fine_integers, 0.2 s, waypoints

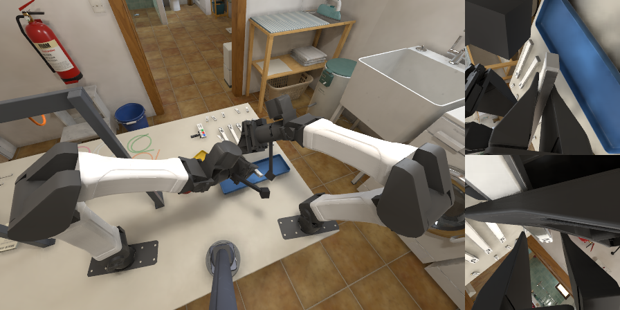R 299 -106 138, 41 69 -59, -40 72 56, 36. L 236 -146 122, 54 -64 -55, -28 47 -83, 9. Camera -86 -13 638, 60 -10 -79, -17 -99 0
29872,-10640,13806,-3084,23744,9461,3574,23593,-14608,12228,-7502,23645,-12355,905

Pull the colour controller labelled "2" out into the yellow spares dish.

31709,-10494,15008,-3088,23804,9378,3573,23599,-14611,12234,-7512,23643,-12356,0
